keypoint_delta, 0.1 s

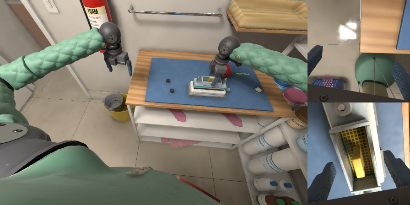R 349 560 561, 0 100 0, -10 0 -100, 76. L -185 497 553, 0 100 0, 96 0 -29, 110. Base. Camera 694, 0 82 57, 100 0 0

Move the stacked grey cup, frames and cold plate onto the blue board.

R500531500501500501501500501 L500500500 B500500500
